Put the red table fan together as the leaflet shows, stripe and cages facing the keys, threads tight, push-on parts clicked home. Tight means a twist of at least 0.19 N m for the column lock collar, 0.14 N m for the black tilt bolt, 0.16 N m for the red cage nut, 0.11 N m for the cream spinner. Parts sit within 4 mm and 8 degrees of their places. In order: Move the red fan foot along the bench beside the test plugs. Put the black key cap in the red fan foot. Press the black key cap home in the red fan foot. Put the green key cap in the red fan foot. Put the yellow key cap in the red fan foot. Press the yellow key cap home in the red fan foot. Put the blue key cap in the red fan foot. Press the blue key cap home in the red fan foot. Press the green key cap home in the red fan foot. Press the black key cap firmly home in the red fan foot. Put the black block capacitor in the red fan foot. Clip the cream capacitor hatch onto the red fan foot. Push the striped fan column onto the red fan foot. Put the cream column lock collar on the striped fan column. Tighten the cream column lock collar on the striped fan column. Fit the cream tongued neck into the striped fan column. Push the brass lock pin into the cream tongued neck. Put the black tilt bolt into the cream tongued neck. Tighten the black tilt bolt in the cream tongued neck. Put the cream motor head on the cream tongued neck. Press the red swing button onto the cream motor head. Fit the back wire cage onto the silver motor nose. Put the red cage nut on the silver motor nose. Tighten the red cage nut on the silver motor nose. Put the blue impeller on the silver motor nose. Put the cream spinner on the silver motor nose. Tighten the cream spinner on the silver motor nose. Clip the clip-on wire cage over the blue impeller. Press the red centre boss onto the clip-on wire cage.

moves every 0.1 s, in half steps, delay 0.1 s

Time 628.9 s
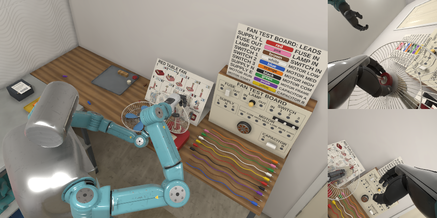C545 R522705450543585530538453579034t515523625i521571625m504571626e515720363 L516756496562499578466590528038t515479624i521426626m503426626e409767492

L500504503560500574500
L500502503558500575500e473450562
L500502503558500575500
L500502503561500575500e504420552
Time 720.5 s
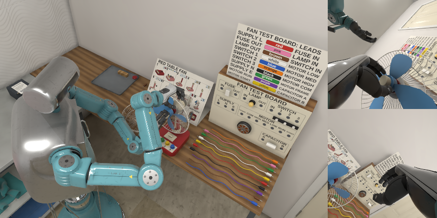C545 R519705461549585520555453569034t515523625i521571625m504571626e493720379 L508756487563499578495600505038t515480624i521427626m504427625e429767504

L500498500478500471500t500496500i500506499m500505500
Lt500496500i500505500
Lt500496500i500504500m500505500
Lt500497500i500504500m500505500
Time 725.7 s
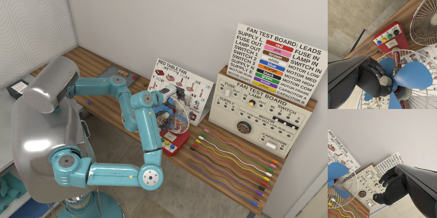C545 R519705461549585520555453569034t515523625i521571625m504571626e493720378 L508757487562499578449424540038t516480624i522427625m504427625e440738524

L501500499440500423500e459554536
L501502499442500425500
L501500499442502425500
L501500499440502423500e465556500
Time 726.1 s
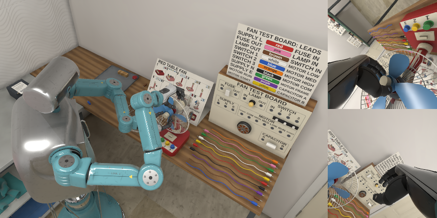C545 R519705461549585520555453569034t515523625i521571625m504571626e493720378 L509757487562500579422485561038t516480624i522427625m504427625e431751529

L500500500440502423500
L501500499440502423500
L501500499443500426500e490544458
L501500499452500437500
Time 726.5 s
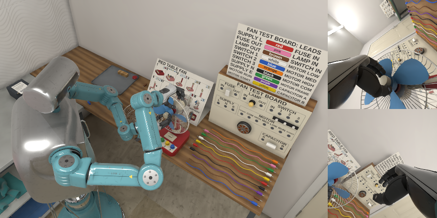C545 R519705461549585520555453569034t515523625i521571625m504571626e493720379 L509756487563500578435555552038t516480624i522427625m504427625e426762524

L501500499462500449500t499498500i500502500m500503500
L500500500478500471500t499496500i499504500m500505500
Lt500496500m500505500
Lt500496500i500504500m500505500
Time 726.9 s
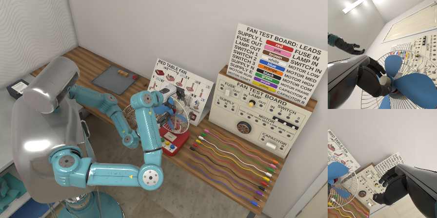C545 R519705461549585520555453569034t515523625i521571625m504571626e493720379 L509756487563499578456582536032t515477624i521429625m504431625e427765518

Lt500497500i500503500m500505500
Lt500500501i500503500m500505500
Lt500502500i500503500m499500500
Li500503501
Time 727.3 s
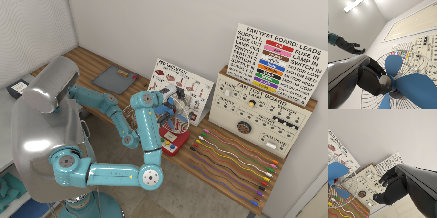C545 R519705461549585520555453569034t515523625i521571625m504571626e493720379 L509756487563499578456582536027t515476625i521434625m504435626e427765518

Li500503501
Li500505500
Lt500499500i500502500m501501500
Lt501494499i500505498m501503499
Lt501488498i500508498m500504499
Lt501490498i500507498
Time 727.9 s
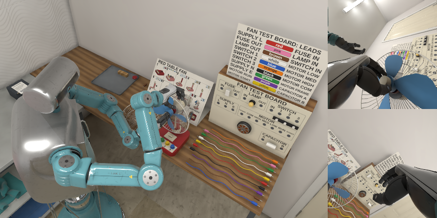C545 R519705461549585520555453569034t515523625i521571625m504571626e493720379 L509756487563499578456582536023t515475624i521437626m504435625e427765518

L500502500503500503500t500490498i499507498m500504499
L500502500515500516500
L500502500528500534500i499508497m501505498e500482533
L499502501540500553500t501490498
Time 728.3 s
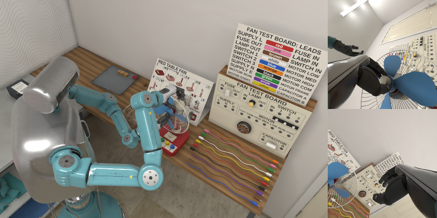C545 R519705461549585520555453569034t515523625i521571625m504571626e493720379 L509756487563499578446571545022t515474624i521438625m504436625e426763522

L499502501551498566500e505464542
L499502501555498570500t501488498i500508498
L499502501558500570500t501487497i500509498
L499500501557500571500t500486496i500510497m500505498e528448514
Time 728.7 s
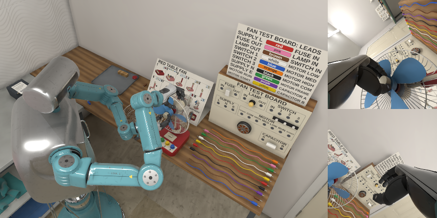C545 R519705461549585520555453569034t515523625i521571625m504571626e493720378 L509757487562499578423515562022t515474624i521438625m504436625e428755529

L499500501555500570500
L500500500555498570500
L500500500557498571500i499509497
L500500500557498571500e544442467
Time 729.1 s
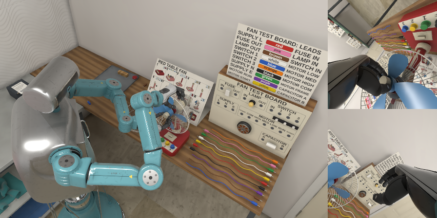C545 R519705461549585520555453569034t515523625i521571625m504571626e493720378 L508757488562499578432450554022t515475624i522439625m504436625e436744527

L500500500554498568500
L500500500546498559500
L499498499536500547500
L500500497521500527500
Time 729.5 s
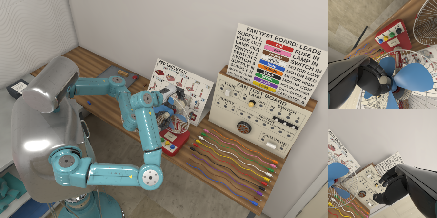C545 R519705461549585520555453569034t515523625i521571625m504571626e493720379 L508757488563499578463412529022t516475624i522439625m504437625e443734520

hold
hold
L501500499509498511500
L501500499516498521500
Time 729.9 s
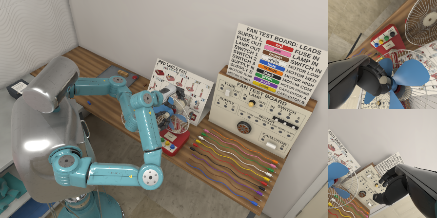C545 R519705462549585520555453569034t515523625i521571625m504571626e493720379 L508757488563499578470408523022t516475624i522439625m504437625e444733518

L503500497512500516500
hold
hold
hold
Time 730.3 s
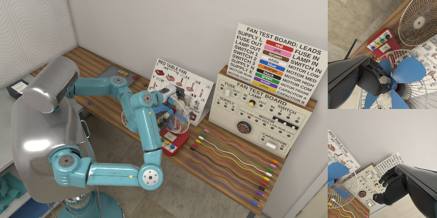C545 R519705462549585520555453569034t515523625i521571625m504571626e493720378 L508756488563500578477404518022t517475624i522439625m504437625e445732516

L501502499509498511500
L501502499518498522500
L501500499515500516500
Lt497485496i499508497m500503499
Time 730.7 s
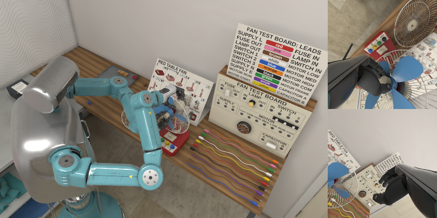C545 R519705461549585520555453569034t515523625i521571625m504571626e493720378 L508756488563499578487401509022t517475624i521439625m504437625e446730513

hold
hold
L503502497509500511500
L501502499518500522500
L501500499513500518500
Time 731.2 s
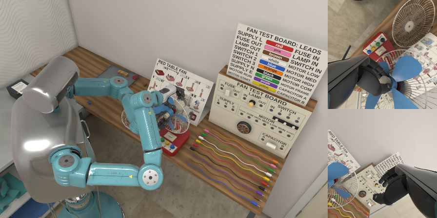C545 R519705462549585520555453569034t515523625i521571625m504571626e493720378 L508756488563499578493400505022t517475624i521438625m504437625e447729511

Lt495485496
L501502499
hold
L501502499503498503500
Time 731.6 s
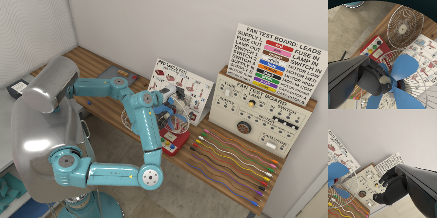C545 R519705462549585520555453569034t515523625i521571625m504571626e493720378 L508756488563499578498400501022t517475624i521438625m504437625e447729510

L501502499509498511500
L501502499515500519500
L501502499512500514500
L501502499506500505500
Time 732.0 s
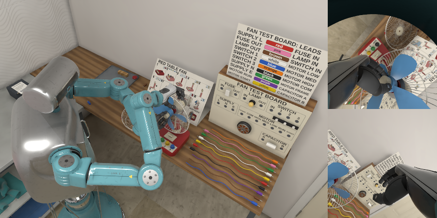C545 R519705461549585520555453569034t515523625i521571625m504571626e493720378 L508756488563499578506400494022t517475624i521438625m504437625e448728507

Lt494485496
hold
L501502499501500501500
L501502499509500511500
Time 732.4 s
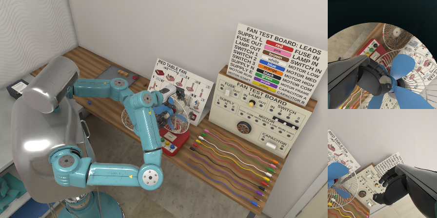C545 R519705461549585520555453569034t515523625i521571625m504571626e493720378 L508756488563499578507401493022t517475624i521438625m504437625e448728507

L501502499515500519500e508482477
L501502499512500516500
hold
hold
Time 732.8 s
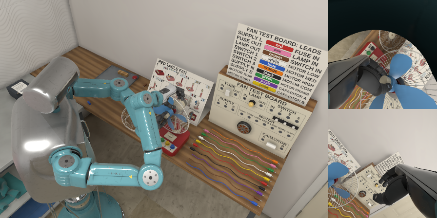C545 R519705461549585520555453569034t515523625i521571625m504571626e493720379 L508756488563499578517402486022t517474624i521438625m504437625e449725504

L501502499507500510500t493485496i500510497e502490486
L501502499515500516500e505480477
L501502499512500514500t493484495
Lm501504499
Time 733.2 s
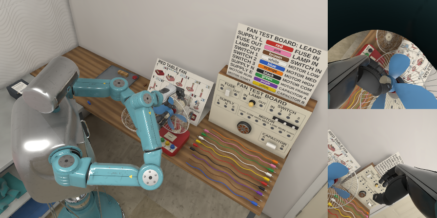C545 R519705461549585520555453569034t515523625i521571625m504571626e493720379 L508756488563499578524405479021t517474624i521438625m504437625e450722501

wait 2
L501502499t494488497i500508498m500503499
Lt498496499i500503499m500501499
Lt500501500i500499500m500499500
Lt499501500
Lt499502500i500498500m500498500
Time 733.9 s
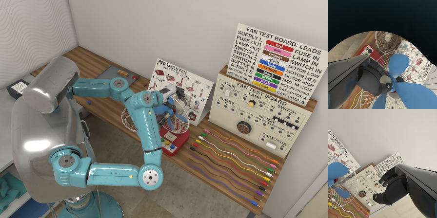C545 R519705461549585520555453569034t515523625i521571625m504571626e493720379 L508756488563499578525405479025t518476624i522436626m504436625e450722501

Lt499502500i500498500m500497500
Lt499505500i500493500m500492500
Lt498507500i500491500m500491500
Lt498504500
Lt498500500i499496500
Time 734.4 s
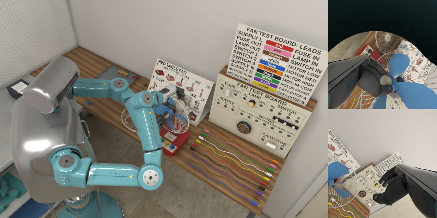C545 R519705461549585520555453569034t515523625i521571625m504571626e493720379 L508756488563499578525405479039t517482624i522428626m504427625e450722501

L497500497t499500500i499497500m500498500
L485500481t499506500i500492500m500493500e502482489
L472502463t499509500i500490500m500490500e503468476
L466500458e503468470
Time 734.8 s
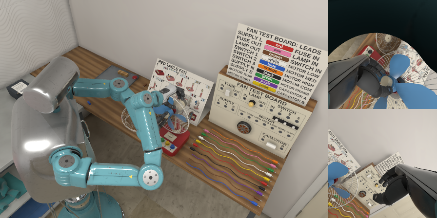C545 R519705462549585520555453569034t515523625i521571625m504571626e493720379 L506756485563499578525405479049t515485624i521421626m504421625e450719498

L467500462t500504500e502474472
L481500477e501484482
hold
hold
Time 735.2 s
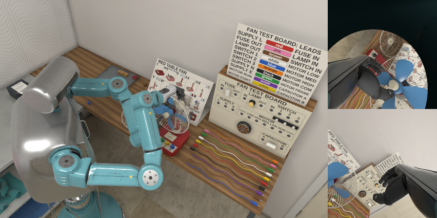C545 R519705461549585520555453569034t515523625i521571625m504571626e493720378 L500756478563499578525405479060t515491624i521416626m504416625e450716494

hold
hold
Lt500502500i499497500m500505499
Lt500509501i498489501m500521490
Lt500516500i496485500m501534472
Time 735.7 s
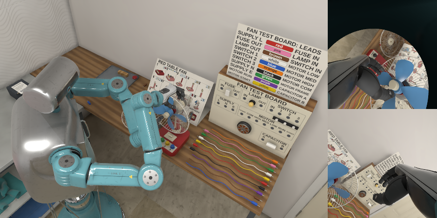C545 R519705461549585520555453569034t515523625i521571625m504571626e493720378 L500756479563499578525405479060t515492624i520414626m504419624e450716494

Lt500518499i495486499m502532458
Lt500512498i496490497m502518467
Lm501506483
Lm500502493
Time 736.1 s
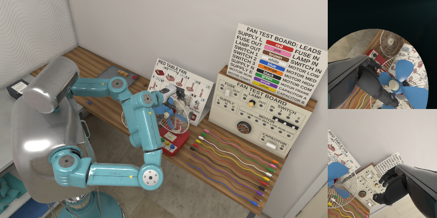C545 R519705461549585520555453569034t515523625i521571625m504571626e493720378 L500756479563499578525405479069t515511623i515398625m506456581e450716494

Li500496499m500500494
hold
Rt499496500i499505501m501496498
Rt500486501i498516502m501483486
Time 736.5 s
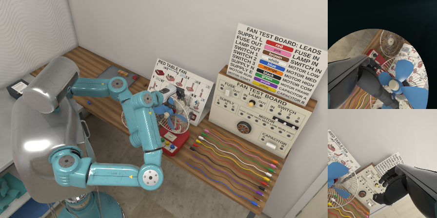C545 R519705461549585520555453569034t515522625i521571625m504571626e493720378 L500756479563499578525405479071t515512623i515396624m506456575e450716494

Rt500475501i496523501m502473467
Rt501474499i495527497m502479459
Rt500479497m501491470
Rm500500484
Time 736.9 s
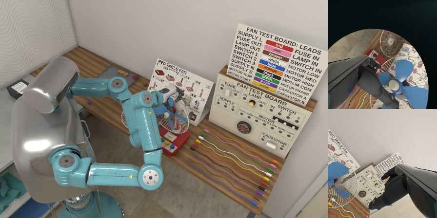C545 R519705461549585520555453569061t515496625i517600625m506543586e493720378 L500756479563499578525405479071t515512623i515396624m506456574e450716494

Ri499503499m500500492
hold
hold
hold
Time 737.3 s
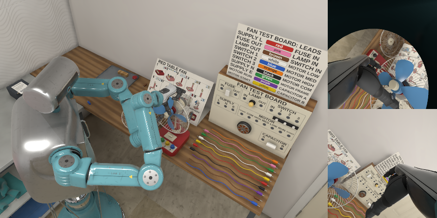C545 R519705461549585520555453569072t515488623i515606624m506543575e493720378 L500756479563499578525405479071t515512623i515396624m506456574e450716494

hold
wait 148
Rt500509502i500490502 L491512489490504507500t500496501i500505501
Ri500489502 L482524478480508519500t500491501i500511501
Rt500508501i500491501 L473532467469514528500t500487501i500512501
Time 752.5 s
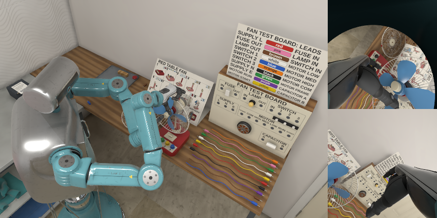C545 R519705461549585520555453569061t515494625i515597625m506543575e493720378 L498759476565509576530406485063t515507624i515402626m506456574e450716496

Rt500504500i500495500 L466536458459518533500t500488499i500508498
Rt500503500i500495500 L461536456452520537500t500489494i500509490
Rt500503500i500495497 L459532456449520538500t500489486i500511483
Rt500504500i500495495 L463522461449518532500t501489484i501510485e493500546
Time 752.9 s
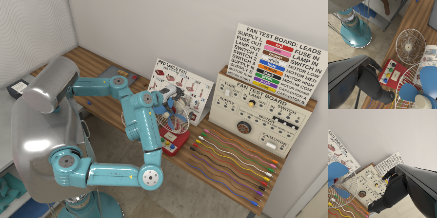C545 R519705461549585520555453569053t515499625i515589625m506543575e493720378 L490768466567549556554416509038t515491618i515418616m506456574e449721504

Ri500495493 L467516465450518528500t501491488i501509491e491496551
Rt500503499i500496492 L470508470453516525500t501489494i501510497
Rt500503497i500496492 L472506477451514523500t501490498i501505499
Rt500504495i500496493 L475502483451512520500t500496499i500505500
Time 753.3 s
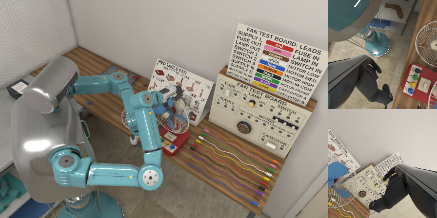C545 R519705461549585520555453569044t515504624i515582615m506543575e493720378 L483771458560576525570435529020t517478606i517429607m506456574e447723514

Rt500505493i501496493 L478500485451510518500i500503500
Rt500504493i501496495 L481498491448508515500t500501500
Rt500505492i501496498 L484496496447506514500t500498500
Rt500504492i500496499 L485494508442504510500t500501500i500501500e450566560
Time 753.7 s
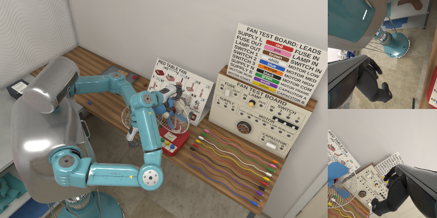C545 R519705461549585520555453569035t516510615i516577608m506543575e493720378 L479771455551585490579458545017t517476606i517432607m506456574e441733526

Rt500504493i500495500 L487496518438500508500t501497499i501504499m500500498
Rt500504495i500495500 L491500530438494505500t501500500i500500501m500501500
Rt501504497i501495500 L495504538441488503500t500497500i500502500m500500499
Rt501505498i501495500 L494510548446484499500t500499501i500498501m500500501
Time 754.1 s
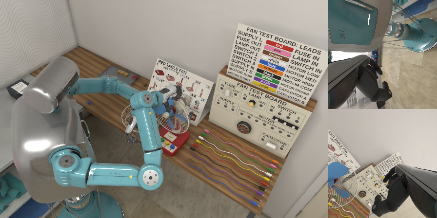C545 R519705461549585520555453569026t516516607i517571608m506543575e493720378 L476770459549575455578486561014t517475606i517434608m506457573e425749539

Ri501495500 L494516557452478496500i500499500
Rt500505500i500495500 L492522568456474495500
Rt500504500i500495500 L486532577459468495500
Rt500504500i500495500 L478542589464462494500
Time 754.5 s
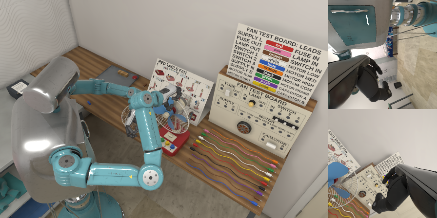C545 R519705461549585520555453569018t516522607i517565608m506543574e493720378 L475774473561555443564507576014t517474607i517433608m506457574e402760549

Rt501505500i501495500 L469550596471458493500
Rt501505500i501495500 L460554597479456494500e361504521
Rt501505500i501495500 L453556593486456495500e369490515
Rt501504500i501495500 L447554587493458496500
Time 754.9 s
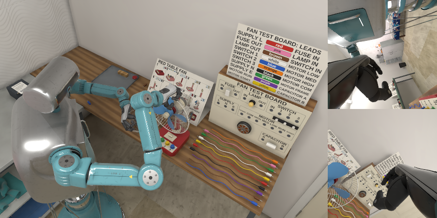C545 R519705461549585520555453569009t517527607i519559608m506543574e493720378 L467785494580543458537519591014t517474607i517433608m506457574e372762553

Rt500504500i500495500 L441552582499462499500
Rt500504500i500495500 L439546572503466500500
Rt500505500i500495500 L442540563506470503500e408488476
Rt500505500 L446534553507472504500e415500463
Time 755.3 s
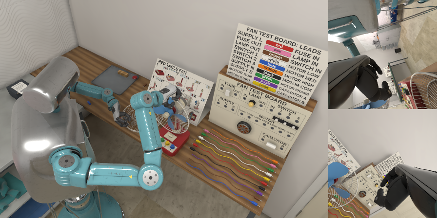C545 R519705461549585520555453569000t517533607i519553608m506543574e493720378 L455794511588543481513518598014t517474607i517433608m506457574e350757551

Rt500505499 L445530548507476504500e423504457
Rt500504499 L445528545510478504500e430498458
Rt500504500 L445526542512478505500e436488463
Rt500504500 L445522539512480505500e437488459
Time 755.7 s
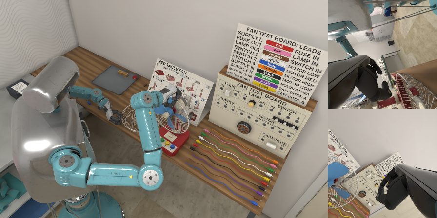C545 R519705461549585520555453569000t517538606i519551608m506543574e493720378 L443800522588547499495511599014t517474607i517433608m506457574e334756543

Rt500504500 L445518539512482505500e444488457
Rt500501499i500498498 L446516535513484507500e449482464
Rt501502499i501497498m500500498 L453514530513486507500e459486465
Rm500500497 L487516523507490504500e488510475
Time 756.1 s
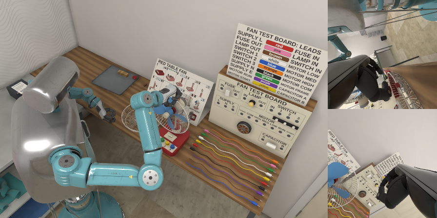C545 R519705461549585520555453569000t517540606i519551608m506543574e493720378 L432804530586550514483501599014t517474607i517433608m506457574e324754534

Rm500500497 L519520512
Rt500502499m500500497 L524516506
Rm500500497 L514508502
L506504500
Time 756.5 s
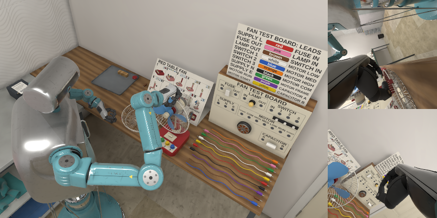C545 R519705461549585520555453569000t518540606i520551608m506543570e493720378 L435807532585550516481500598014t517474607i517433608m506457574e327757534

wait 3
Rt500501499i500498499m500501499
hold
hold
Le500510489
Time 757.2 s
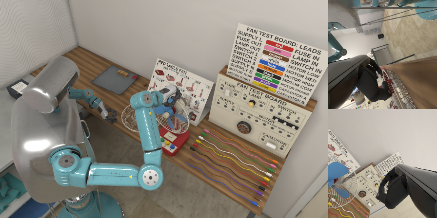C545 R519705461549585520555453569000t517539606i519551608m506544568e493720378 L436807532585550516481500598014t517474607i517433608m506457574e327757534

Le499530466
Le502544450
Le508548444
Ri500499499 Le513546441
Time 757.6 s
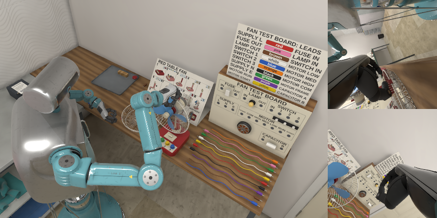C545 R519705461549585520555453569000t517539606i519551608m506544568e493720379 L436807532585550516481500598014t517474607i517433608m506457574e327765525

Le519546441
Le518538451
hold
hold
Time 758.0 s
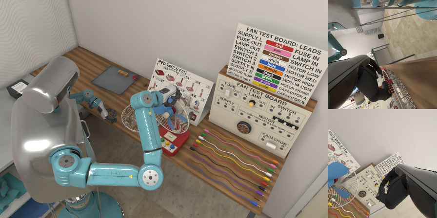C545 R519705461549585520555453569000t517539606i519551608m506544568e493720378 L436807532585550516481500598014t517474607i517433608m506457574e331773516

hold
hold
hold
L513508504
L524516509
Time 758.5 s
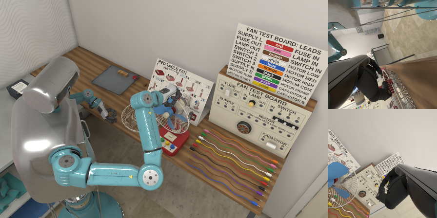C545 R519705461549585520555453569000t517539606i519551608m506544568e493720378 L436808532585550516481500598014t517474607i517433608m506457574e332773516

L529518510
L523514508
L517510505
L513508504
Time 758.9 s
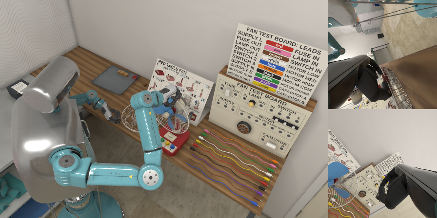C545 R519705461549585520555453569000t517539606i519551608m506544568e493720379 L441811534585550516481500598014t517474607i517433608m506457574e337776519

L507504501
L503502500
hold
Lt500497500i500503500
